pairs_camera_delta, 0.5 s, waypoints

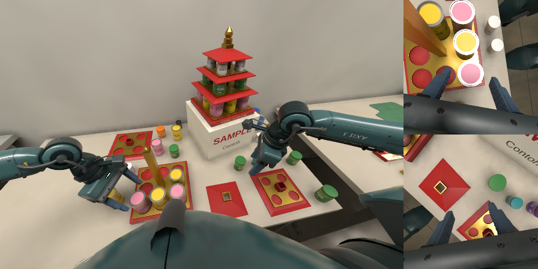R 180 100 465, -17 67 73, 34 -65 68, 63. L -221 186 421, 42 70 58, -16 68 -71, 72. Base. Head -10 44. Camera 1295, 0 -72 -69

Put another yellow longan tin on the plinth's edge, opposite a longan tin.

R: position x=+0 y=+0 z=+0 | L: position x=-91 y=-9 z=+16 rotation rx=-2.4 ry=+19.2 rz=+10.3 | base forward=+0 left=+0 turn_left=+0.0
